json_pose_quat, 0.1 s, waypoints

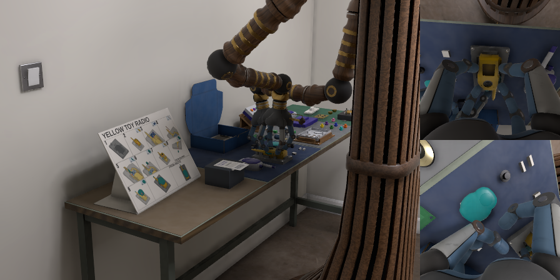R 496 -288 10, -26 2 -97, -19 98 7, 85, tips 0 35 122, 35 0 132, -1 139 161, -34 0 132. L 407 -150 54, 9 1 -100, -74 67 -7, 65, tips 0 41 178, 45 -4 178, 0 -44 178, -35 6 176. Base. Camera -669 1949 783, 53 -80 -28, -83 -56 -1
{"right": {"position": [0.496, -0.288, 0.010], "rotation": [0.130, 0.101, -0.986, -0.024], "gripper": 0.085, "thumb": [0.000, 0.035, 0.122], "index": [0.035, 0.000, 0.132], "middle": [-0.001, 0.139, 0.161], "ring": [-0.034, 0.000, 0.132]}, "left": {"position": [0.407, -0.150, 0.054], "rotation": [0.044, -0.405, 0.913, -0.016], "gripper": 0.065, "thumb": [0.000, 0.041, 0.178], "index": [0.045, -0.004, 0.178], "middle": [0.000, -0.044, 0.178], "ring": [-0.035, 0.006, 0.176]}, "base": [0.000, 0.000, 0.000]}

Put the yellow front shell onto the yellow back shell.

{"right": {"gripper": 0.086, "middle": [-0.001, 0.140, 0.160]}, "left": {"position": [0.407, -0.150, 0.055], "rotation": [0.043, -0.406, 0.913, -0.015], "gripper": 0.076, "thumb": [0.000, 0.048, 0.178], "index": [0.051, -0.002, 0.178], "middle": [0.000, -0.051, 0.179], "ring": [-0.044, 0.005, 0.177]}, "base": [-0.001, 0.000, 0.000]}
